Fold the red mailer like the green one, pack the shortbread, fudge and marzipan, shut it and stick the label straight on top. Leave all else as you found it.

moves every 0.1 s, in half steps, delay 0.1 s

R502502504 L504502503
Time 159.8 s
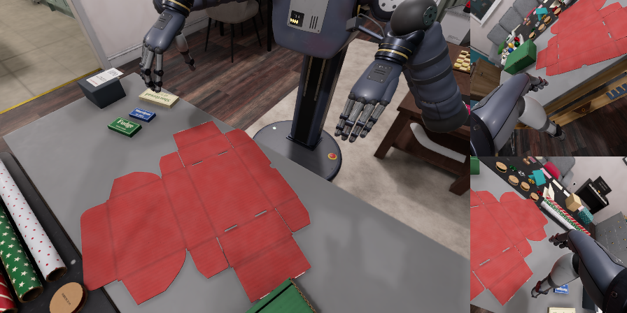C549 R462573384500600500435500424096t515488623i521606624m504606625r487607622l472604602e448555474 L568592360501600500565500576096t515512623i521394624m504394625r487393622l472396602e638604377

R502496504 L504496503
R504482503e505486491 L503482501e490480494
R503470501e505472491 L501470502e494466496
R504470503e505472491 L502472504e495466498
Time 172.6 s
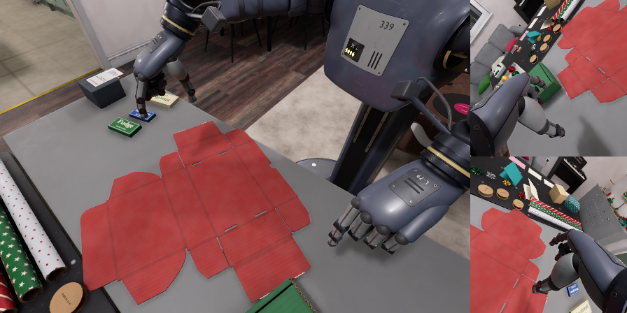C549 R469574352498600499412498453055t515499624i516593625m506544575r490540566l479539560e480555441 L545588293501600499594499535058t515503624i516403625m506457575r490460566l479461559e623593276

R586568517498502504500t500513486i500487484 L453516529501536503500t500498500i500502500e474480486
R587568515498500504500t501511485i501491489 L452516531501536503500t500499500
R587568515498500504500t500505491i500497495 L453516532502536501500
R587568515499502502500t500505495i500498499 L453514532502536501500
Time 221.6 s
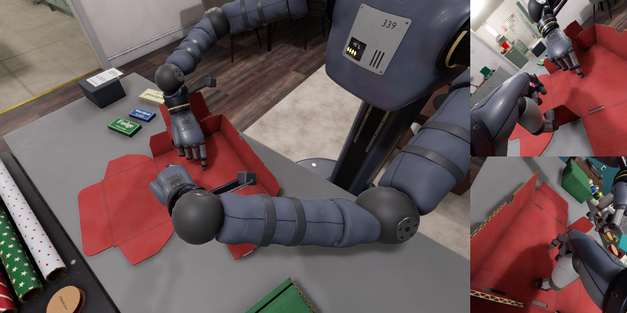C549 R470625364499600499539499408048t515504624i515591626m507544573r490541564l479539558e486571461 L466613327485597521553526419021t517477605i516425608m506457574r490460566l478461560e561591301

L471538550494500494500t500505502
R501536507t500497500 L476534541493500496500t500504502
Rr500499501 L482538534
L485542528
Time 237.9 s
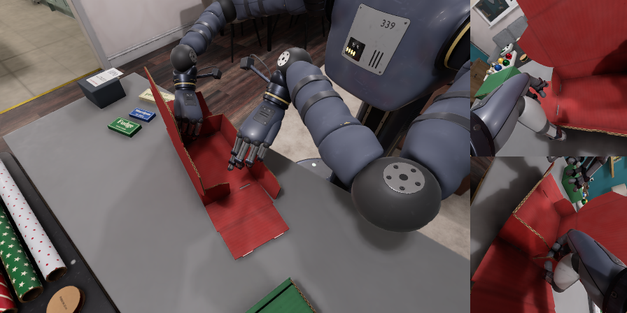C549 R462621380469593482541496409000t517536606i520550607m507546561r490543556l478542551e494567484 L504605347482598498555512582096t515512623i521397625m504405626r487410623l473423609e553564293

Lr500489499l500484494
Rt503515494i504485486 Lr500492499l501494497
Ll500497498
hold
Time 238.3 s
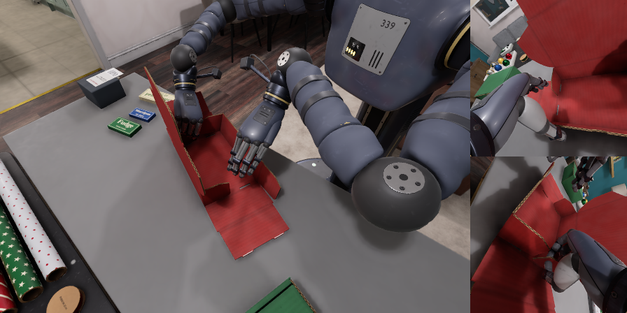C549 R462621380469593482541496409000t517536606i520550606m507546561r490543556l478542551e494567484 L504605347482598498555512582096t515512623i521396625m504394625r487394622l472397603e553564293

hold
hold
hold
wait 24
L497520501e500488496
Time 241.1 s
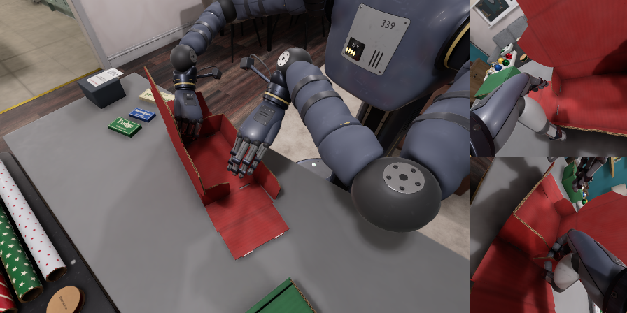C549 R462621380469593482541497409000t517535606i520550606m507546561r490543556l478542551e494567484 L504605347482598498555512582096t515512623i521396625m504394625r488393622l472398603e553564293

L494536499e499480493
L488530496e500484496
L484516491e502482492
L482510491e501482494
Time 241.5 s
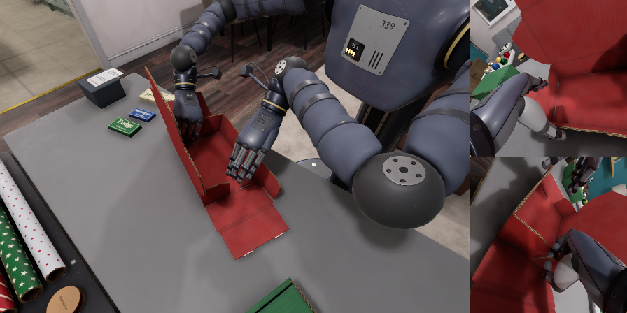C549 R462621380469594482541497409000t517535606i520550606m507546561r490543556l478542551e494567484 L502610346482598498555512582096t515512623i521396625m504394625r488393622l472397603e552560293

L481508490e501482494
L488512493
L495516497
L497518501
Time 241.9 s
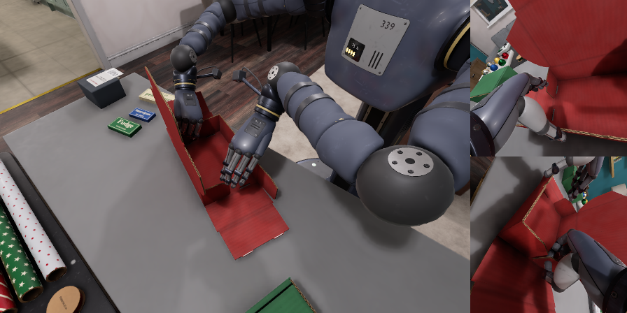C549 R462621380469593482541497409000t517535606i520550606m507546561r490543556l478542551e494567484 L499611344482598498555512582096t515513622i521396625m504394625r488393622l472397603e552558293

L499518502t500499500
hold
L498512499t501499500
L498510499t500500501
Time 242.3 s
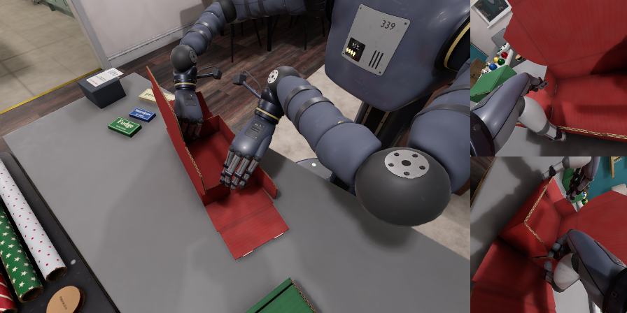C549 R462621380469593482541497409000t517536606i520550606m507546561r490543556l478542551e494567484 L499613344481598497555513582096t515512622i520395624m504394625r488393622l472397603e552559293

hold
Li502498499
hold
hold
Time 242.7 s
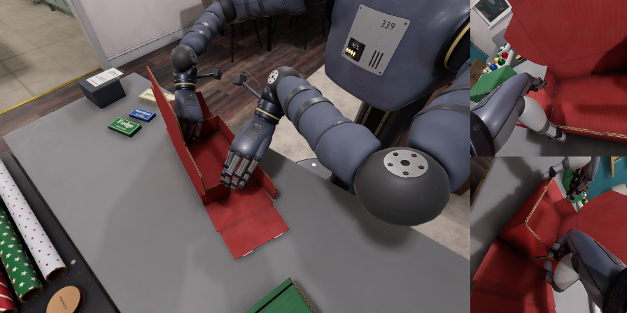C549 R462621380469593482541497409000t517536606i520550606m507546561r490543556l478542551e494567484 L499613344481598497555513582096t515513623i520395625m504394625r488393622l472397603e552559293

Li502497499
hold
hold
Lt501499500i502496499
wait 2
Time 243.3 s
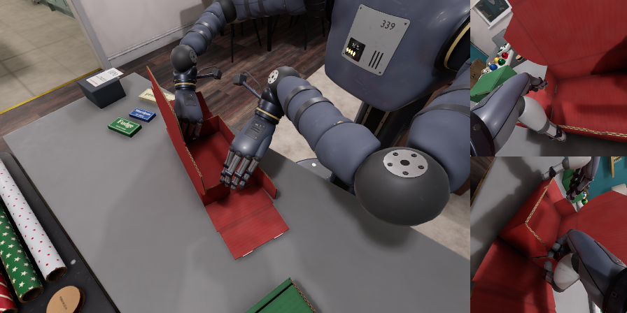C549 R462621380469593482541497409000t517536606i520550606m507546561r490543556l478542551e494567484 L499613344480598497555514582096t515512623i521395624m504394625r488393622l472397603e552559293

hold
Lt500501500
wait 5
Lt499499500
hold
hold
hold
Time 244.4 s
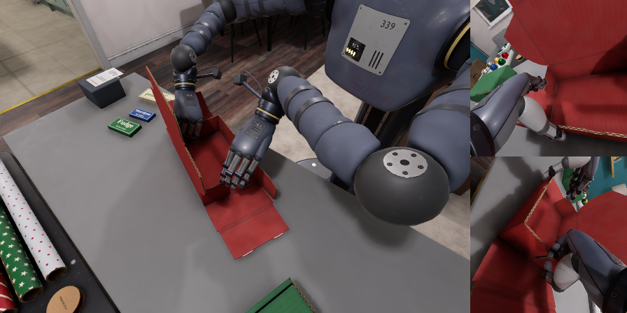C549 R462621380469594483541497409000t517536606i520550606m507546561r490543556l478542551e494567484 L499613344480598497555514582096t515512623i521394624m504394625r488393622l472397603e552559293

hold
Lt501500500
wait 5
Li502499499
hold
hold
Rt502510496i503489490 L496512498
Rt501503499i501496497m500500501 L495514497i501500500
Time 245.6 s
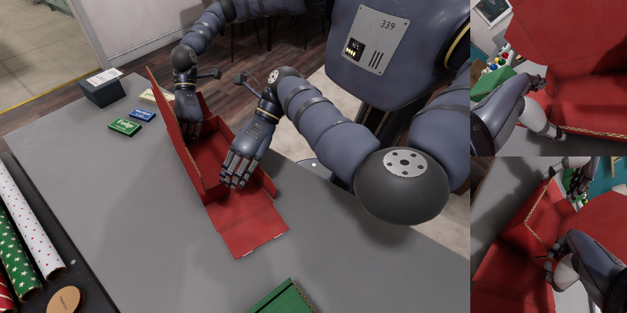C549 R462621380469593483541497409000t517535606i520550606m507546561r490543556l478542551e494567484 L499613344480598497555514582096t515512623i521394623m504394625r488393622l472397603e552559293

Rt500499500i500501500 Li501502501
R498510499t500497500i500502500 Li501504502
R498484499t500496500i499504500m500500501 Li502505502
R496454500t500496500i499506500m500499501r500500501 Li502506502
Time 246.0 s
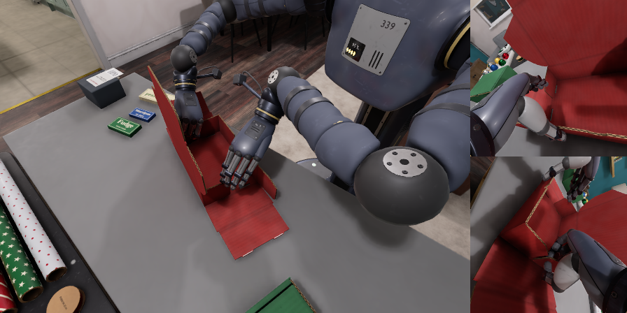C549 R462620380470594483541497409001t517532606i520552606m507546561r490543556l478542551e494566484 L499613344480598496555514582096t515512622i520398625m504394625r488393622l472397603e552559293

R496434507501500494500t499489500i498516501m500499505r500499502l500499501 Li502506501
R497432519502498488500t497485501i497520501m499500507r500498506l500498505 Li502506502
R491434538501496478500t498489501i498517501m499498508r500499504 Lt500499500i502507502
R485438558500494470500t500496500m500498507r500499503 Li502507502
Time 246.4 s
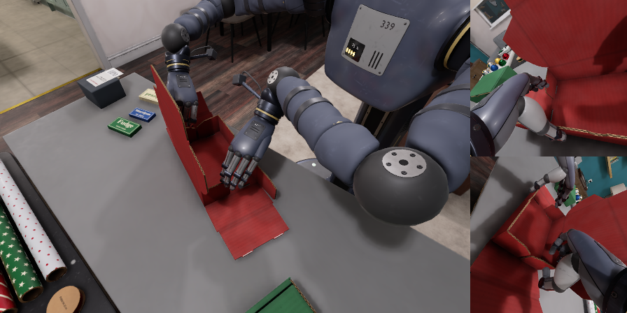C549 R461605385479596483542494409025t515518607i517572607m506545568r490541560l478540555e494561486 L498613344480598496555515582096t515512622i521400626m504394625r488393622l472397603e551559293

R477446572499492468500m500499505r500498503l501499503e497482501 Lt500498500i502505501
R471458580498494470500m500500503r500498503l501499503 Lt500498500
R463472587497496476500m500500502r500499503 Lt500496501
R457486593496496482500l500500502
